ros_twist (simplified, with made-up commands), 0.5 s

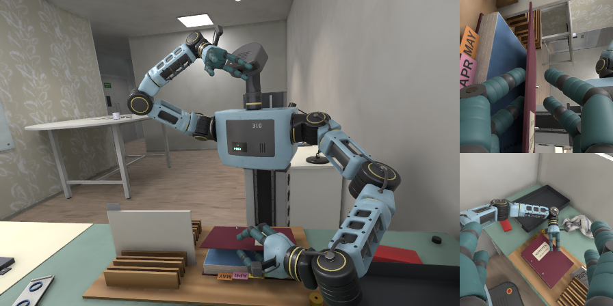R 257 3 523, 42 76 -49, 89 -44 9, 112, tips 19 -66 131, 19 66 131, -19 66 131, -19 -66 131. L 466 116 89, -41 -89 -22, -29 -10 95, 18, tips 18 16 131, 19 -18 131, -19 -17 131, -19 16 131. Base. Camera 896 298 438, -87 -43 -24, -43 90 -6

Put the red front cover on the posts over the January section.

right_twist: {linear: {x: 0.000, y: 0.000, z: 0.000}, angular: {x: 0.00, y: 0.00, z: 0.00}}
right_gripper: {position: 0.112}
right_thumb: {thumb_x: 0.000, thumb_y: 0.000, thumb_z: 0.000}
right_index: {index_x: 0.000, index_y: 0.000, index_z: 0.000}
right_middle: {middle_x: 0.000, middle_y: 0.000, middle_z: 0.000}
right_ring: {ring_x: 0.000, ring_y: 0.000, ring_z: 0.000}
left_twist: {linear: {x: 0.038, y: 0.009, z: -0.024}, angular: {x: 0.57, y: 0.03, z: 0.11}}
left_gripper: {position: 0.016}
left_thumb: {thumb_x: 0.000, thumb_y: 0.000, thumb_z: 0.000}
left_index: {index_x: 0.000, index_y: 0.000, index_z: 0.000}
left_middle: {middle_x: 0.000, middle_y: 0.002, middle_z: -0.001}
left_ring: {ring_x: 0.000, ring_y: 0.000, ring_z: 0.000}
cmd_vel: {linear: {x: 0.000, y: 0.000}, angular: {z: 0.000}}
